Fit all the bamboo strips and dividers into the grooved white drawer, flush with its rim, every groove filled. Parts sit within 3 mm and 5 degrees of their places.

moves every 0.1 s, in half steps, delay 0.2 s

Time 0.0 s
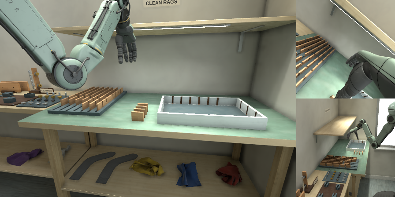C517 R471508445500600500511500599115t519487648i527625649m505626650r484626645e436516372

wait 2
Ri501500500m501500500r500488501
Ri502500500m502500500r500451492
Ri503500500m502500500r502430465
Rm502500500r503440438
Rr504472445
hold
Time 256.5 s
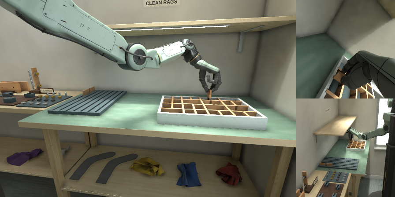C517 R583549453507599491599491485004t520544648i530567650m508568649r487545570e485504401

R500498500500502500500
R502498500500506500500
R502502500
R500506500
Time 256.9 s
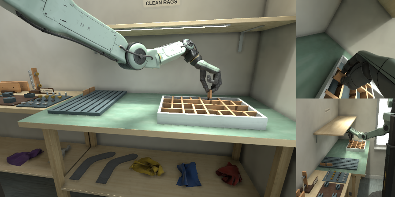C517 R584549453508599490598491484004t520544648i530567650m508568649r487545570e486504401

R500508500
R500508500
R500504504
R500502506
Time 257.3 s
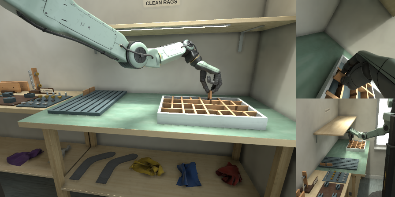C517 R584550453507599490598491483004t520544648i530567650m508568649r487545570e486503401

R500502502506500500500
R500506496512500498500
R500508492514500499500
R498508492512500498500
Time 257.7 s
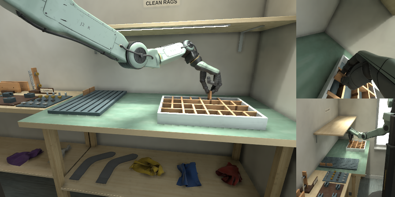C517 R584551454508599493598491482004t519544648i530567650m508568649r487545570e486503401

hold
hold
hold
hold
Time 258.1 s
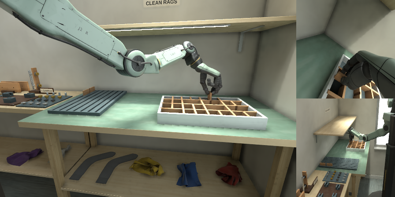C517 R584552453509600500598491482004t519544648i530567650m508568649r487545570e484510397

R500510498502502502500
R500520498504502502500
R500526498504502502500
R500526500
R500526500
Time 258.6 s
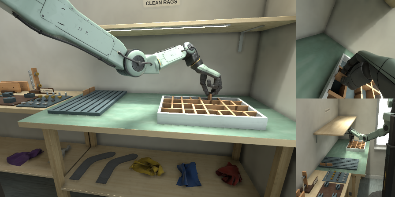C517 R584554452508600501598493481004t519544648i530567650m508568649r487545570e484510397

R500524500
R500520500
R500514500
hold
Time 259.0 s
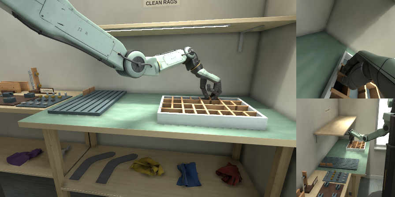C517 R584560452507600502598493480004t519544648i530567650m508568649r487545570e484510396

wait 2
Rt501508498i499496499m500497499
R500498500t501500500i500499500m500499500
Rt500499500i500501500m500501500
hold
Rt500500499i500501500m500501500
R500498500t500499500i500501500m500501500
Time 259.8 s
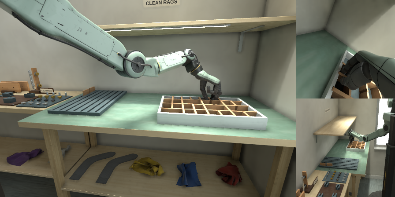C517 R584562452507600502598493480007t519542649i531568651m509569650r487545570e484511396

R500494500t500496500i500504500m500504500
R500486500
R500468500t500498500i500504500r500501503
R500448500r500501505
R500440500i500501499r500501505
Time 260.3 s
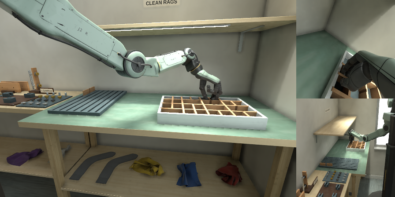C517 R584560452507600502598493480013t519539649i531571651m509572650r487545570e484511396

R500442500r500502505
R500448500r500502504
R500456500r500502503
R500466500r500501502
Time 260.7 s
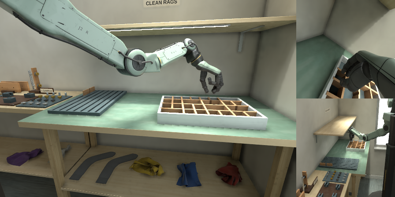C517 R584548452507600502598493480015t519539648i530573650m509573650r487546576e485509397

R500472500
R500486500
R500496500
hold
